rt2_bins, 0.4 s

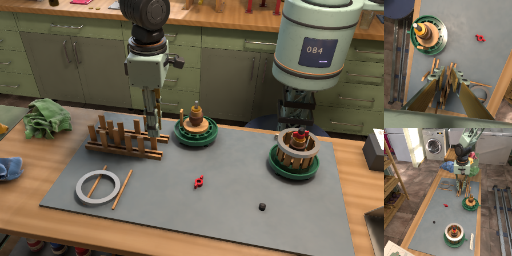R 666 -515 112, 0 0 -100, 100 7 0, 23. Camera 1368 -293 687, -77 -12 -62, -17 99 1

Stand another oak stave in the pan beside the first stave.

0 128 128 113 127 127 128 222
